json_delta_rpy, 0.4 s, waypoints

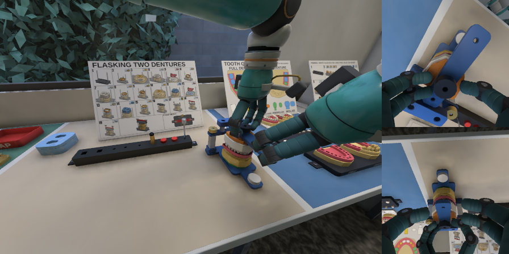R 377 -155 928, 51 13 -85, -26 97 0, 43, tips 0 -30 130, 12 29 131, -12 29 131. L 478 -134 908, 1 0 -100, -70 72 -1, 36, tips 0 28 129, 12 -25 130, -12 -25 130. Base. Head 0 28. Camera 199 0 1070, 88 0 -47, 0 -100 0

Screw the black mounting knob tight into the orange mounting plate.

{"right": {"position": {"x": 6.0, "y": 0.0, "z": -3.9}, "thumb": {"thumb_x": 0.0, "thumb_y": -0.1, "thumb_z": 0.0}, "index": {"index_x": 0.0, "index_y": 0.1, "index_z": 0.7}, "middle": {"middle_x": 0.0, "middle_y": 0.0, "middle_z": -0.1}}, "left": {"position": {"x": 0.9, "y": -0.1, "z": 1.1}, "rotation": {"roll": -0.4, "pitch": 0.6, "yaw": 17.5}, "thumb": {"thumb_x": 0.0, "thumb_y": -1.7, "thumb_z": 0.8}, "index": {"index_x": 0.0, "index_y": -1.0, "index_z": -0.1}, "middle": {"middle_x": 0.0, "middle_y": -0.5, "middle_z": -0.1}}, "base": {"forward": 0.1, "left": 0.0, "turn_left": 0.0}}
